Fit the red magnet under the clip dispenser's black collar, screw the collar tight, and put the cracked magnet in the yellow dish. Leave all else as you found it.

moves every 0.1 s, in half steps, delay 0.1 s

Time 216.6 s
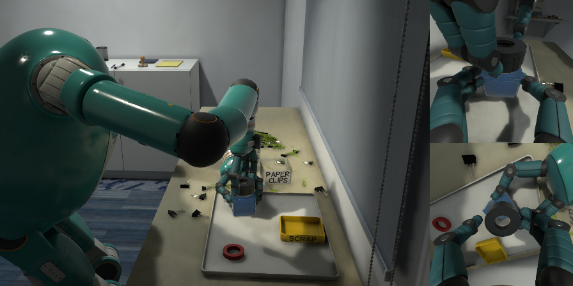C521 R516617489500600500553500585065t500458645i512540646m488540646e492562418 L517631492510527404401500489051t500535645i512467646m488467646e442613580

R500500500499610498500
R500500500499610498500
R500500500500612500500
R500500500500608500500t500504500i500496500m500496500
R500500500499594498500t500505500i500495500m500495500
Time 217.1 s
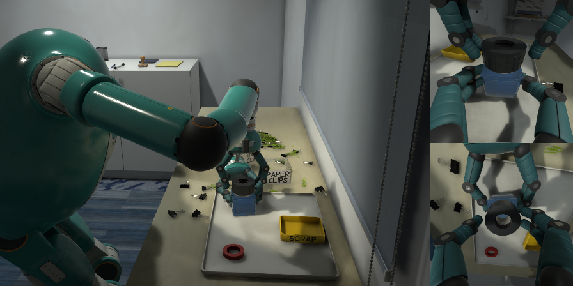C521 R516617489500600500600500497065t500458645i512540646m488540646e492564419 L517631493510527404401500489051t500535645i512467646m488467646e442613580

R500500500499576498500t500505500i500495500
R498500501500544500500t500505500i500495500m500495500
Rt500505500i500500501m500495500
Rt500503500i500498500m500498500e500492497
R499500498500500500500t500515497i500487498m500488498
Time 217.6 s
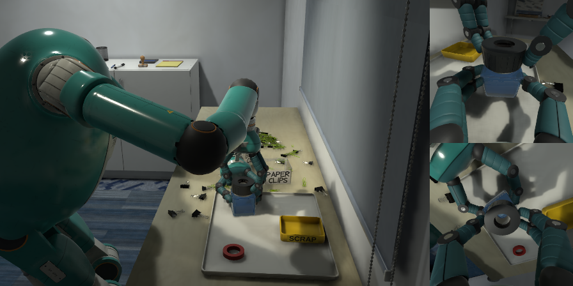C521 R516617489500600500588500453054t500465646i512536647m488535646e492566419 L517631492510527404401500490051t500535645i512467646m488467646e442613580

Rt500527491i500476494m500478495
R500502500500494500500t500530489i500475493m500475493
R500500500500470500500t500528490i500475494m500476494
R500500500500440500500t500525492i500478495m500479495
R500500500501414502500t500523494i500479496m500480496
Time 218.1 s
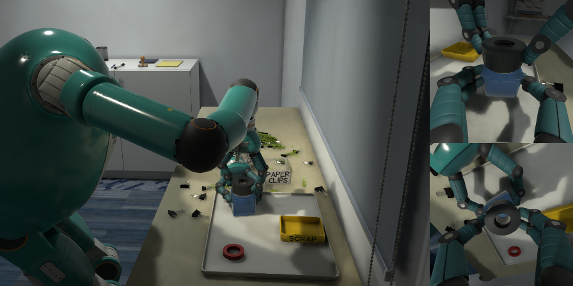C521 R516617489500600500595500468050t500467645i512534646m488533646e492565419 L517631492510527404401500489051t500535645i512467646m488467646e442613580

R500500500501398502500t500521494i500481496m500482496
R500500500501390502500t500520494
R498500501500388500500t500519495i500482497m500483497
R498500501500390500500
R498500501501390502500
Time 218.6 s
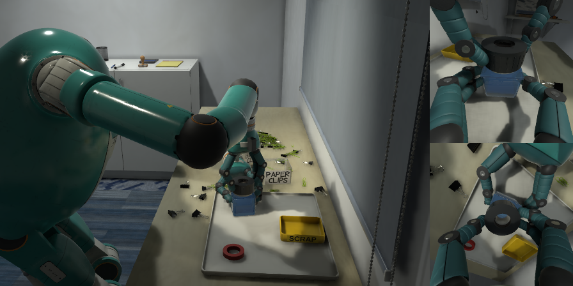C521 R516617489501600500580499560050t500467645i512535647m488534646e492563418 L517631493510527404401500490051t500535645i512467646m488467646e442613580

R498500501500388503500
R498500501500388503500e503486500
R497500500501388502500t500518495i500483496m500484497
R497500500500388500500
R496500501500388500500
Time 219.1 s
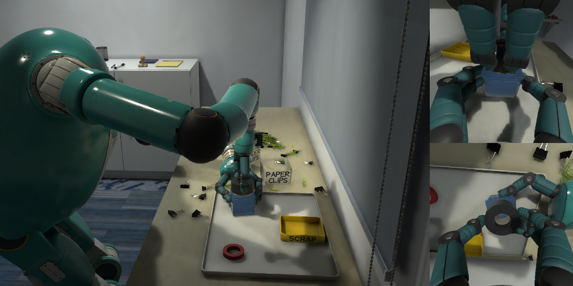C521 R517617489500600501488500599051t500467645i512534647m488533646e492560418 L516631492510527404401500490051t500535645i512467646m488467646e442613580

R496500501498390501500
R497500500498390501500
R497500500500388503500t500521495
R497500500500388503500
R497500500500388500500
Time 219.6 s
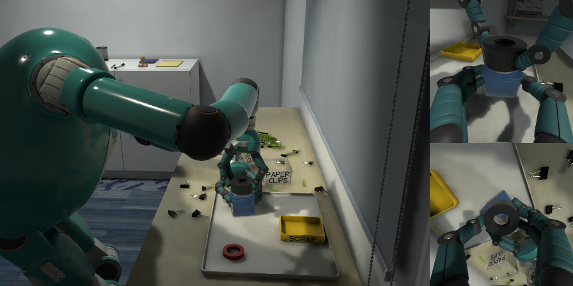C521 R517617489500600500408500540050t500466645i512533646m488532646e493559418 L516631492510527404401500490051t500535645i512467646m488467646e442613580

R499500498500388500500
R497500497498390501500e502486499
R499500498498390501500
R499500498501392502500t500516497i500488498m500489498
R499500498501404502500t500505499i500496499m500496499
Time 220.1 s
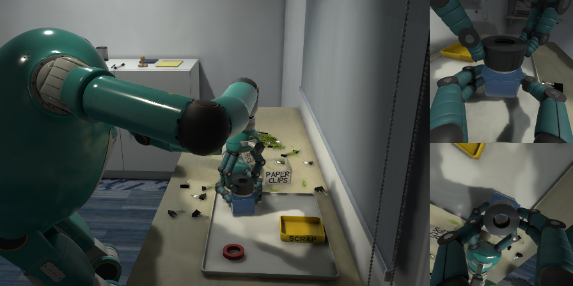C521 R516617489500600500419500441051t500466645i512533646m488532646e493557418 L517631492510527404401500490051t500535645i512467646m488467646e442613579

R499500498500424500500t500499500i500501500m500501500
R499500498500456500500t500498500i500502500m500502500
R500500500498490501500t500498500i500503500m500504500
R500500500498530501500t500497500i500505500m500505500
R500500500499564498500t500496500i500505500m500506500
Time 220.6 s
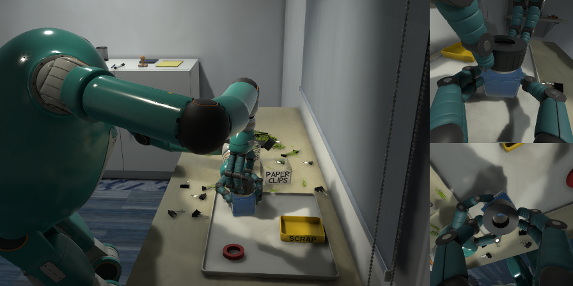C521 R516617489500600500450500413057t500462645i512536646m488535646e493556418 L517631492510527404401500489051t500535645i512467646m488467646e442613580

R500500500499590498500t500496500
R500500500500604500500t500498500
R500500500500610500500e499500498
R500500500499610498500
R500500500499610498500
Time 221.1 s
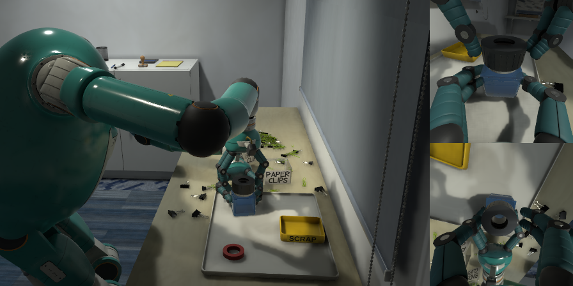C521 R516617489500600500401500485065t500458645i512540646m488540646e493557418 L517631493510527404401500489051t500535645i512467646m488467646e442613580

R498502501500612500500
R500500500500612500500
R500498500499610498500
R500500500499610498500
R500500500500612500500e500502500
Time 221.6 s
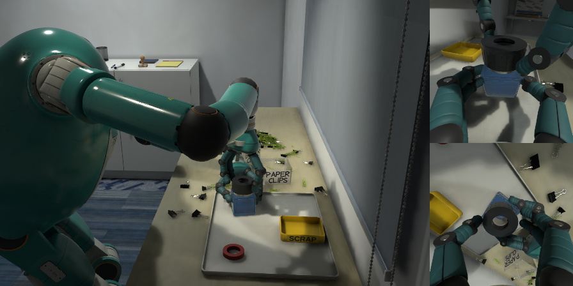C521 R516617489500600500437500578065t500458645i512540646m488540646e493559418 L517631493510527404401500489051t500535645i512467646m488467646e442613580

R500500500500612500500
R500500500499610498500
R500500500499610498500
R500500500500610500500
R500500500500612500500
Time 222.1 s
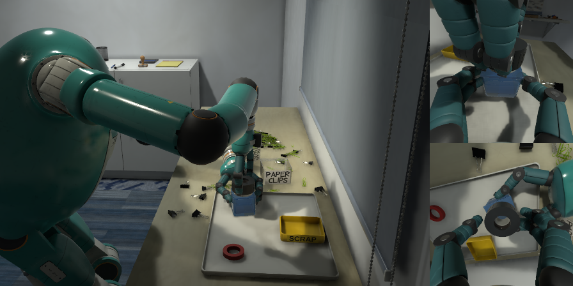C521 R516617489500600500536500593065t500458645i512540646m488540646e492561418 L517631493510527404401500489051t500535645i512467646m488467646e442613580

R500500500499612498500e500502500
R500500500499610498500
R500500500500610500500
R500500500500612500500
R500500500499610498500t500504500i500496500m500496500
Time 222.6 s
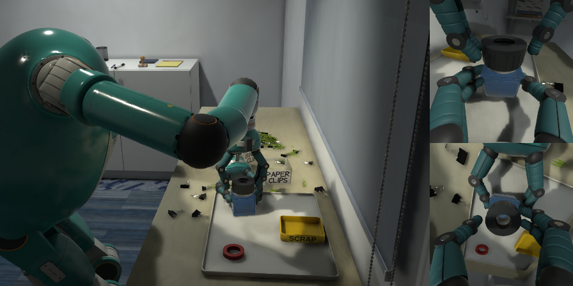C521 R516617489500600500600500506065t500458645i512540646m488540646e492564419 L517631492510527404401500489051t500535645i512467646m488467646e442613580

R500500500499596498500t500505500i500495500m500495500
R500500500500578500500t500505500i500495500m500495500
R500500500500546500500t500505500i500495500m500495500
Rt500505500i500501500m500495500
Rt500503500i500498500m500498500
